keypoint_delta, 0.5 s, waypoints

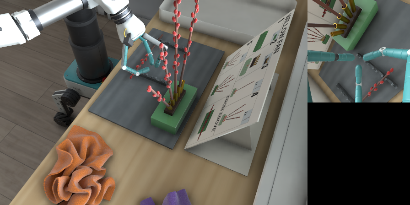R -11 698 622, 42 88 -22, -79 47 38, 22, tips 0 -17 167, 15 9 167, -15 9 167. Camera 788, -2 81 58, 100 2 0

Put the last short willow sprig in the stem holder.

R534545651399549552400509555i500500500m500500500
